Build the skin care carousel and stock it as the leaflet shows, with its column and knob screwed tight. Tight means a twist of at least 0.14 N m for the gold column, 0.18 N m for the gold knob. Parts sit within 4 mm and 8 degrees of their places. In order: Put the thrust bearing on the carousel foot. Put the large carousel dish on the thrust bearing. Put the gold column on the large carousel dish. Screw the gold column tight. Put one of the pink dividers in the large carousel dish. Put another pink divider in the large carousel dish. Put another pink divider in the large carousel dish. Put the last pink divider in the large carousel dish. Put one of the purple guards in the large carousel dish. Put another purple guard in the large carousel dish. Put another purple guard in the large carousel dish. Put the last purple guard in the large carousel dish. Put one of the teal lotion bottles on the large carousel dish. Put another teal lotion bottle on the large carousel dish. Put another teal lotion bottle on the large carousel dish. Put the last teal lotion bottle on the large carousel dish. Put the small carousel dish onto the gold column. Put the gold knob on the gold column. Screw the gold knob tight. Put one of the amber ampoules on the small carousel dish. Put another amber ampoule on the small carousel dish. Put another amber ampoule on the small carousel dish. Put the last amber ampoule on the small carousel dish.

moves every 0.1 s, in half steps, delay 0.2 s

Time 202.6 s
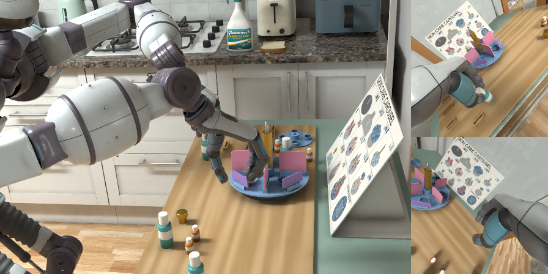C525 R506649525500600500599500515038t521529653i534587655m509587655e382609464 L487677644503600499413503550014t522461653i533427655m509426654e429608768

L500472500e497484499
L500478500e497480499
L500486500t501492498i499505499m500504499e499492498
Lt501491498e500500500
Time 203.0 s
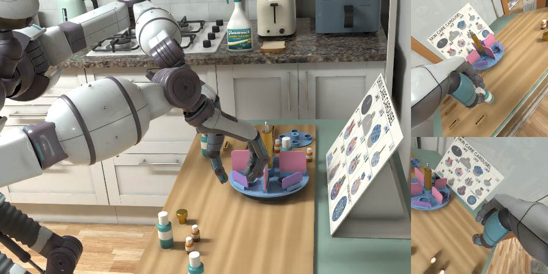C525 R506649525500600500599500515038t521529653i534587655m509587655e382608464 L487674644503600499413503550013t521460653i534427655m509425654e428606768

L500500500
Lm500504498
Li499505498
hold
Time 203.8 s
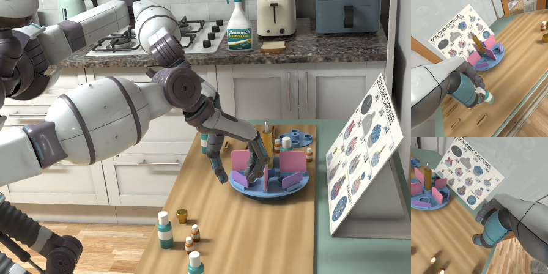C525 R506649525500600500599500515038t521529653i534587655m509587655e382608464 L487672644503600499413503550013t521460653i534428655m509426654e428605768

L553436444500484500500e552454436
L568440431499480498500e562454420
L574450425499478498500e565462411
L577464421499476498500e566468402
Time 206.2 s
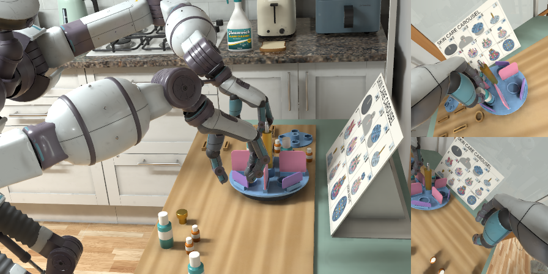C525 R506649525500600500599500515038t521529653i534587655m509587655e382609464 L520666612504600499402505517013t521460653i534428655m509426654e457597727

L500510500t502490498
L500508500
L500508500
L500506500
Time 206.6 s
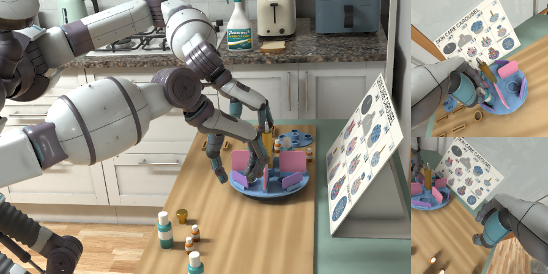C525 R506649525500600500599500515038t521529653i534587655m509587655e382609464 L520668612504600499402504517013t522460653i534428655m509426654e458598727

hold
hold
Rt500503500i500496500m500496500 L500502500t501495499i499503499m500502499
Rt500504500m500495500 Lt500501500i500501500m500501500
Rt500504500i500496500 Li500499500m500499500
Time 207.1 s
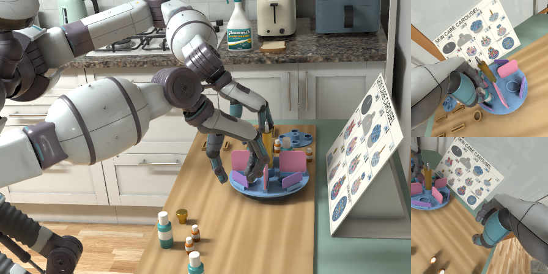C525 R506649525500600500599500515038t521529653i534587655m509587655e382609464 L520669612504600499402505517013t522460653i534427655m509426654e458599727

Rt500503500m500498499
Rt501511498i499494499m499494498 Lt500501500i500499500m500498500
Rt500501500i500499500m499500500 Li500499500
Ri500501500 Lt500505500i500494500m500495500
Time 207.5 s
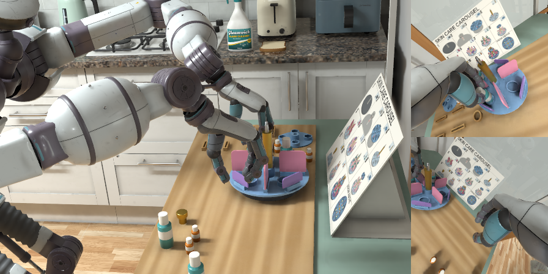C525 R506649525500600500599500515028t522533653i534582655m509582654e382609464 L520669612504600499402505517016t522462654i534426655m509424654e458599727

Rm500503501 Lt500505500i500491500m500494500
Lt500503500i499493500
Li499497500m500498500
hold
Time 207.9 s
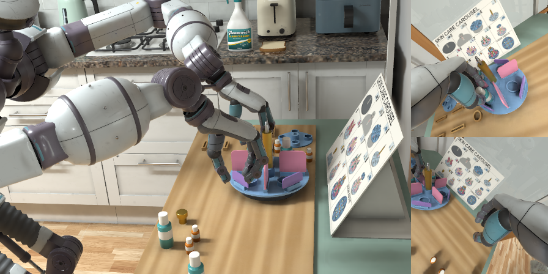C525 R506649525500600500599500515027t522534653i534582654m509582654e382609464 L520669612504600499402505517026t522466654i534419655m509419654e458599727

Li500501500
R494492502 L501488504
R484480503 L502468512500504500500
R463476508 L506448532500512500500e479476532
R439488514499498498500 L510440556501520502500e465474558
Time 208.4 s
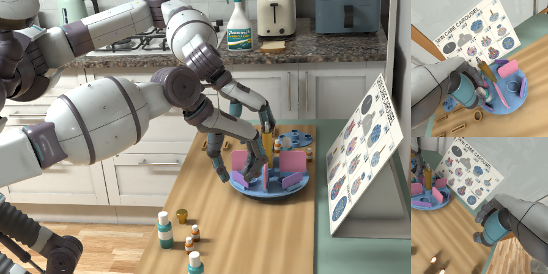C525 R506648525500600500599500515028t522534653i534582655m509582655e382609464 L520669612504600499402504517027t522466654i533418655m509418655e458599727

R419506517 L514438580501528502500e454484577
R406526521501498497500 L517446594503534501500e447498587
R402536522501496497500 L521450601500536500500e444506586
R401550520 L522458604501538502500e444510580
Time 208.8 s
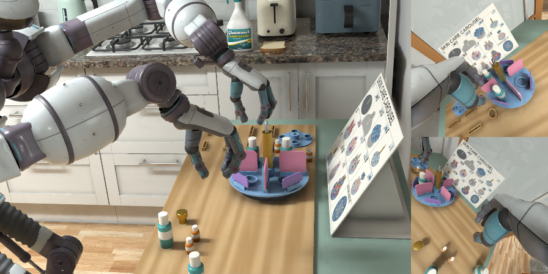C525 R495646527501600500599499516028t522534653i534582655m509582655e373609460 L522658622504600500405503530027t522466654i534418655m509418655e451595738

R409554518 L523460606501538502500
R417556517503498501500 L523468606501538502500
R433554514502498499500 L522474604501538502500
R449552511500498500500 L521482601503536501500e465520541
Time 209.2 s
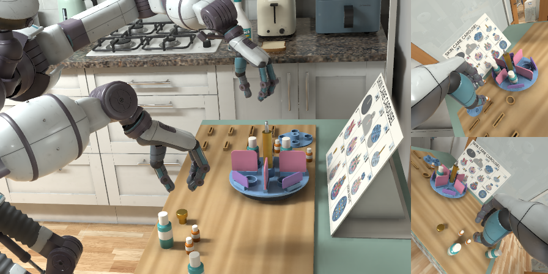C525 R473657532503600500598497517028t522534653i534582655m509582655e357613456 L526647646503600500418502557027t522466654i534418655m509418655e439597754

R465548508 L519492589503532501500e474516530
R480540504 L517502575501528502500e482514521
R492528501 L515514556501520502500e490520514
L510522537501512502500e494516508
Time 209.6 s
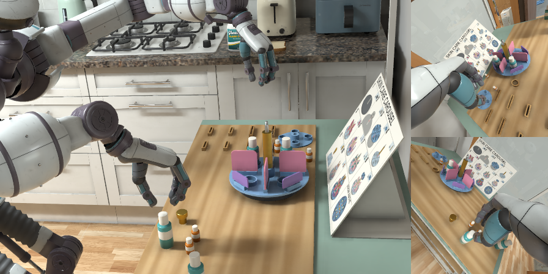C525 R463667534504600500598496518028t522534653i534582655m509582655e347617454 L530644666502600501435501576027t522466654i534418655m509418655e432601764

R500502500 L504522518503506501500
L500510506
hold
L500500500500500500500
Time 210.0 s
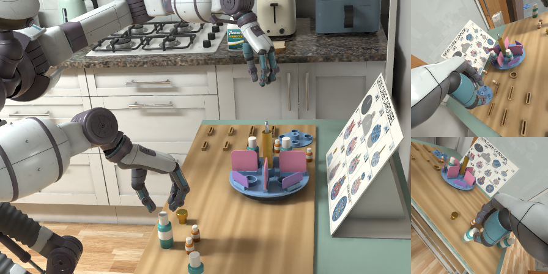C525 R462670534503600500598497518028t522534653i534582655m509582655e346618454 L532647673502600501441500581027t522466654i534418655m509418655e430604766

hold
hold
R499520503
R499536503
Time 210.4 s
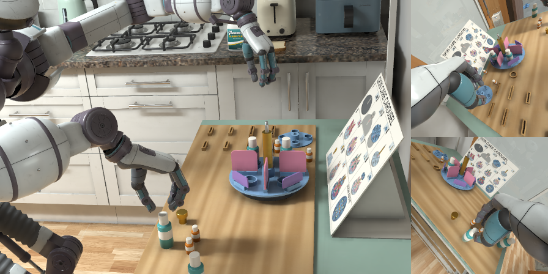C525 R462670534503600500598497518028t522534653i534582655m509582655e346618454 L531648673502600501442500581027t522466654i534418655m509418655e430605766

R498542501502500499500
R500532500
R500518500
hold
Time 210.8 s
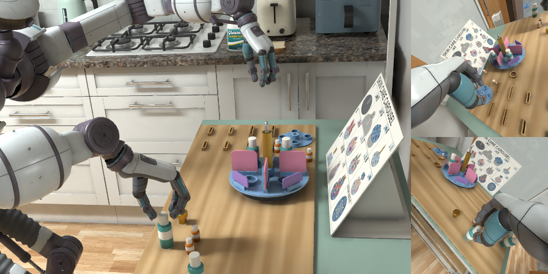C525 R462676534503600501598496518028t522534653i534582655m509582655e346620454 L532648673502600501442500581027t522466654i534418655m509418655e430605766

hold
Rt500502500i500499500m500498500
Rt500505500i500495500m500495500
hold
Rt500504500i500495500m500495500
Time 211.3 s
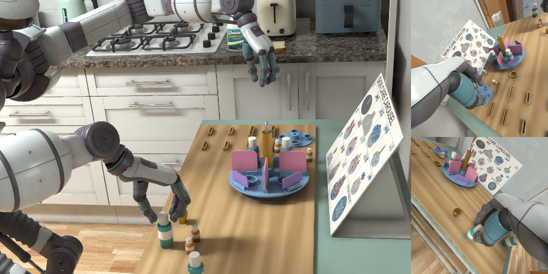C525 R462677534504600501598496518026t522535653i534582655m509581655e346620454 L531648673502600501442500581027t522466654i534418655m509418655e430604766

Rt500504500i500495500m500495500
Ri500495500m500495500
Rt499499500i500495500m501500500
R500502500i500495500m500501499
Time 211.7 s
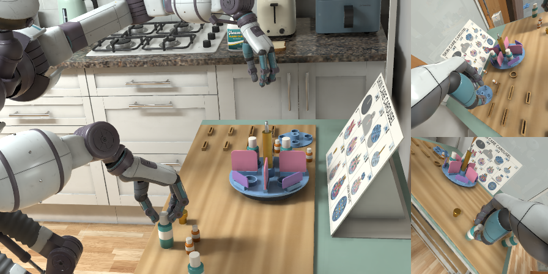C525 R462677534504600501598496518017t522539653i534576655m509576655e346620454 L531648673502600501442500581027t522466654i534418655m509418655e430605766

Rt500504499i500499500m500498499
Rt501509498i499499499m500495499
R500498500t501508498m500496499
R500488500i499498499m500496499
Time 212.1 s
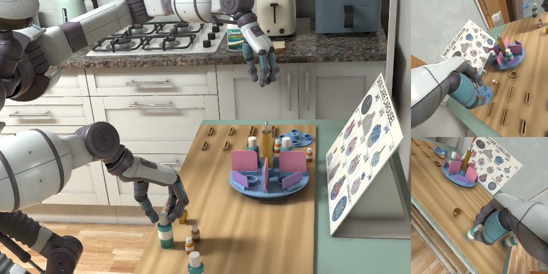C525 R462678534504600501598496518015t521538653i534572655m509575655e346620454 L531648673502600501442500581027t522466654i534418655m509418655e430605766

R500476500t501507498e500488500
R500472500i500497499
R500476500m500495498
R500488500t500508499i499496499
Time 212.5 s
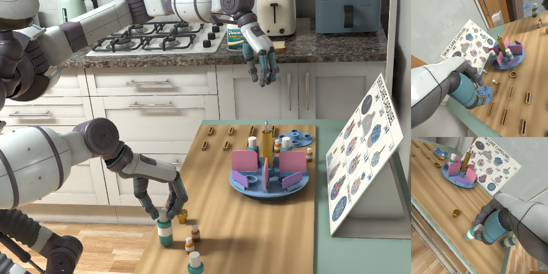C525 R462674534504600501598496518014t522540653i533573655m509575655e346619454 L532648673502600501442500581027t522466654i534418655m509418655e430604766

R500494500t500509498m499494498
Rt500510498
hold
hold
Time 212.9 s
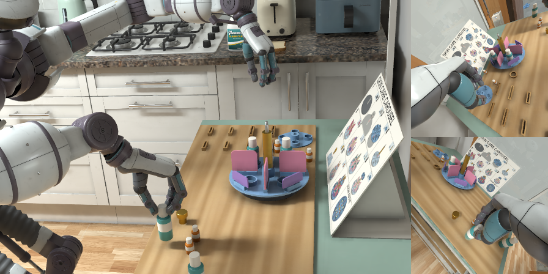C525 R462672534504600501598496518014t522540653i533573655m509574655e346618454 L531648673502600501442500581027t522466654i534418655m509418655e430604766

R506478504500502500500
R515456514500504500500
R532442532498508501500
R548440547498514501500
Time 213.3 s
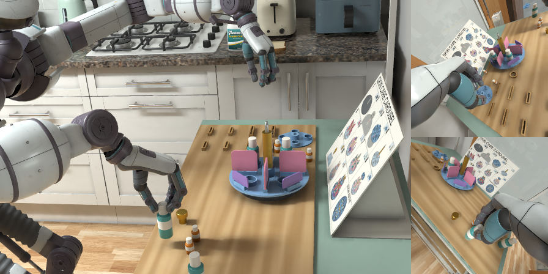C525 R463669535504600501598496518013t522540653i533573655m508574655e347618454 L531648673502600501442500581027t522466654i534418655m509418655e430604766

R563446561498518501500e611466522
R570454569500518500500e621464533
R573464573498520501500e626466542
R573470573497520499500e625470551
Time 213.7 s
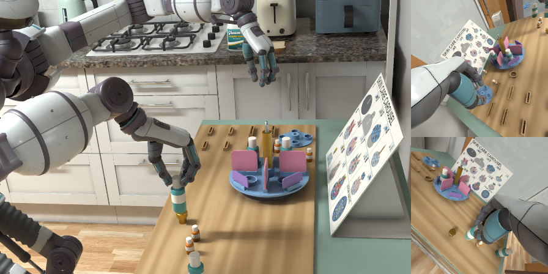C525 R471659543503600500600496509013t522540653i533573655m508574655e363613457 L531648673502600501442500581027t522466654i534418655m509418655e430604766

R575474574497520499500e620470557
R576480576499522498500e616474564
R577486578499522498500e612476570
R577496578497522499500e608478576
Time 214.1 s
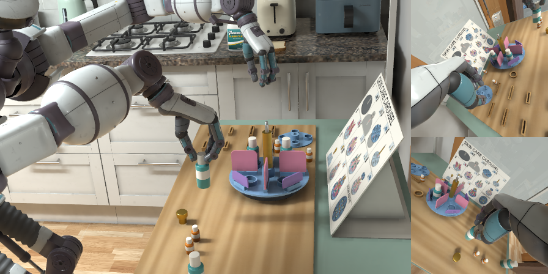C525 R486652559503600499600497495013t522540653i533573655m508574655e389607467 L532648673502600501442500581027t522466654i534418655m509418655e430604766

R578500575497520499500
R575510574497520497500
R566524566497518499500t499509497m500494497
R557534557499516498500
